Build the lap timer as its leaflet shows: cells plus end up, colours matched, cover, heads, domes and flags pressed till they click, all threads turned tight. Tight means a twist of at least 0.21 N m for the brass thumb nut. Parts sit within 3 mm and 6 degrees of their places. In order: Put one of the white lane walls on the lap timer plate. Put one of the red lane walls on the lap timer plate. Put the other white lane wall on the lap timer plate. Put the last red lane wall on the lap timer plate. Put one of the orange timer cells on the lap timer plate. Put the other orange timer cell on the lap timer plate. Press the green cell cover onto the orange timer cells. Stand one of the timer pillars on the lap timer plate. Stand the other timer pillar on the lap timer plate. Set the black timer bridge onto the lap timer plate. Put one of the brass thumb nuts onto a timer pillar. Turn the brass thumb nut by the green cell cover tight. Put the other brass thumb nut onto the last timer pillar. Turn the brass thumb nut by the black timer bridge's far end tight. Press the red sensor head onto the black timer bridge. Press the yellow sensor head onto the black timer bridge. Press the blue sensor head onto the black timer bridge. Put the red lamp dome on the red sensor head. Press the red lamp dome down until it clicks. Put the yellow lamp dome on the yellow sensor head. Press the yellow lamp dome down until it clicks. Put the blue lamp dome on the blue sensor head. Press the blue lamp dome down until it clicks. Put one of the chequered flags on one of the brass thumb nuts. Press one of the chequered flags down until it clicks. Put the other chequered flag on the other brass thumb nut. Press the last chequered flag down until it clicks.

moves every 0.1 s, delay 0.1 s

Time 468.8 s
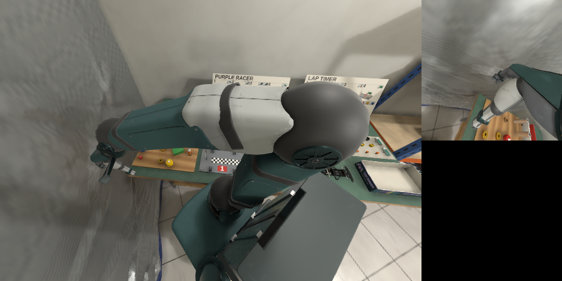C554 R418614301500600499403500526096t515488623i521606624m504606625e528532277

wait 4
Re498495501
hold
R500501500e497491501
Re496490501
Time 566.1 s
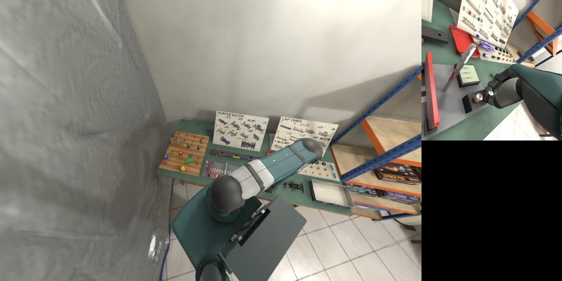C554 R609751333507600505590491543005t514538624i523558625m506557625e589613319

hold
hold
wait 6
Rt501506498i499496499m500497499
Rt500499500i500499500m500499500
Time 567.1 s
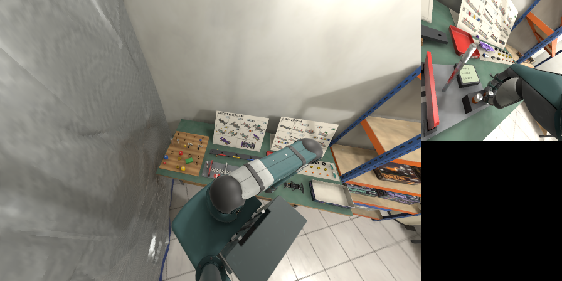C554 R609751333508600505590490543005t514537624i523558625m506557625e589613318

Rt500498500i500502500m500502500
Rt500496500i500504500m500504500
Rt500491500i500508500m500508500
Rt500490500i500508500m500508500
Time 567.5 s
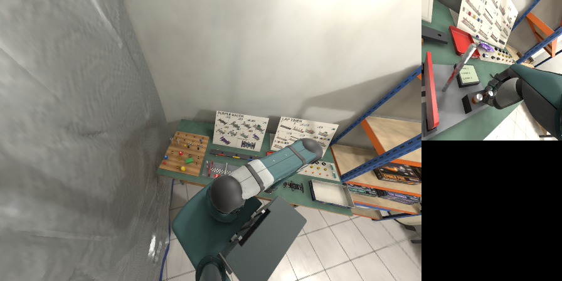C554 R609751333508600505590490543009t515535624i524560625m506559625e589613318

R500501500t500491500i500503500m500504500
Rt500493500i500499500
R499498500m500499500
R499493500t501495501
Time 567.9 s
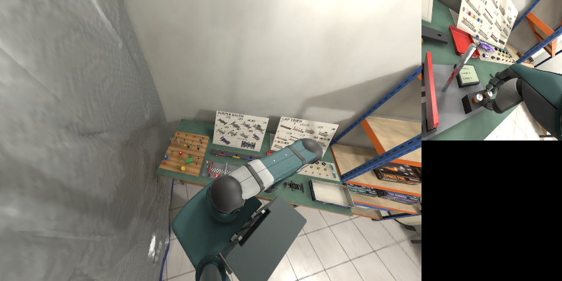C554 R609751333508600505590490543023t515528624i524566625m506566625e589613318

R500489500t501500501
R501487500t500503500
R500490500t500504500
hold
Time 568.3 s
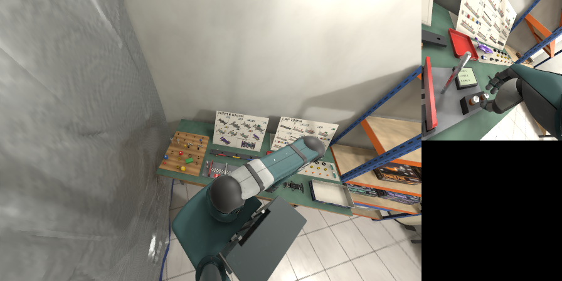C554 R609747333508600505590490543025t515525624i524565625m506565625e588609318

hold
hold
Rt500499500i500502501
Rt499491502i499512503m499492494
Rt499477502i497526502m499479476
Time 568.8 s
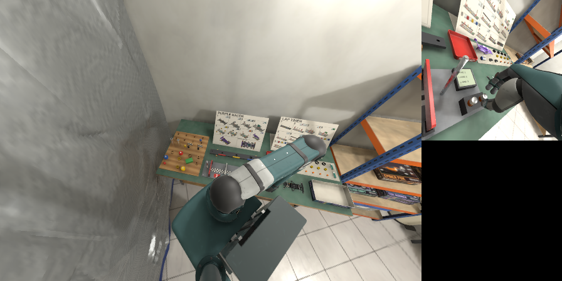C554 R609745333508600505590490543023t515528624i524566625m506565625e588608318

Rt500467499i496533498m500479459
Rt501470497i495527496m501489463
Ri494515496m501500477
Rt500492498m500501490
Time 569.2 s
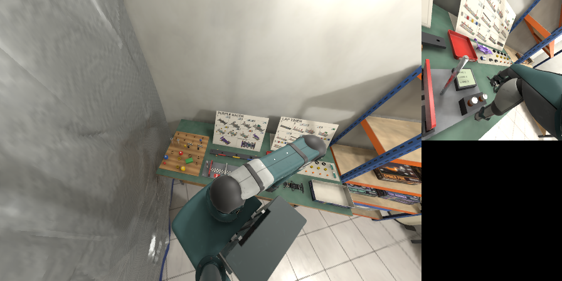C554 R609745333508600505590490543060t515496625i520600626m506542585e588608318

Rm500500495
hold
hold
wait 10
R500492500t500508501i500486502
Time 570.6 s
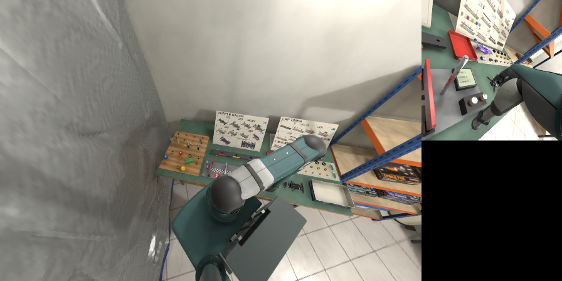C554 R609745333508600505590490543071t515488623i515606624m506543574e588608318

R500482501t500511501i500482502
R496468502500499500500t500514501i500485501
R490456503500498500500t500512500i500489500
R478453508499495500500t500512500i500489500
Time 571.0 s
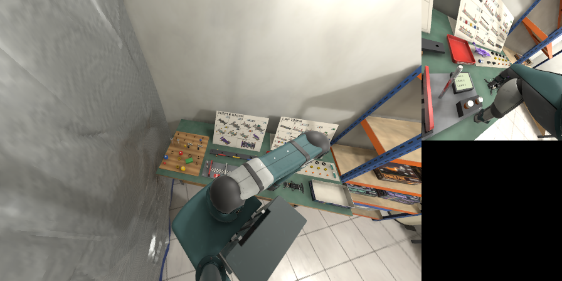C554 R608735333508600505589490544049t515501625i515588626m506543574e586595318

R464458513499491501500t500513500i500496500
R452471517499488501500t500505500i500496500
R444484520499485501500t500503500i500497500
R441494522499483500500t500502500
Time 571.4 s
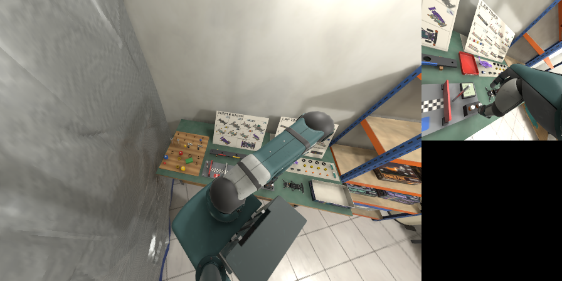C554 R594720338507600505584491554034t515513625i515580626m506543574e578583323

R440500522499482501500t500499500
R441502522498481501500t500504499i500494499m500500499
R442502521497480501500t500502500i500500499m500501500
R444502520496480502500i500502500
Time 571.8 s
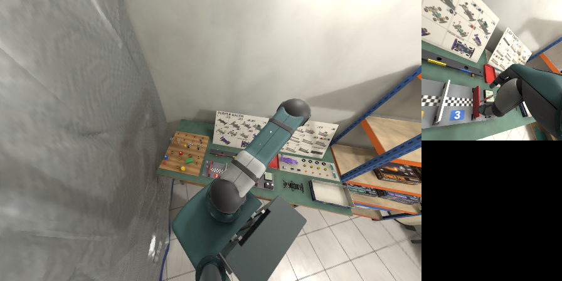C554 R569718346506600504567493574030t515514624i515576625m506543574e566583338

R446502520495481503500m500500501
R448502520495481503500
R448502520495480502500
R447501519497480501500
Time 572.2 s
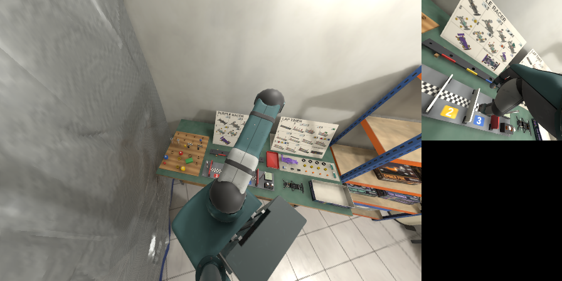C554 R547719354503600498542501591030t515516624i515578625m506544575e548582350

R446501519498480501500
R445502519499480500500
R444502519500480500500
R442502519502480500500
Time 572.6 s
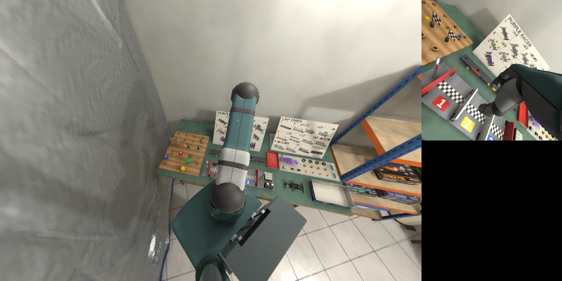C554 R525720362504600495513504599030t515516624i515578625m506544575e527580356

R440501519504479500500
R439501519504480500500
R438502519504481500500
R437502520502481500500
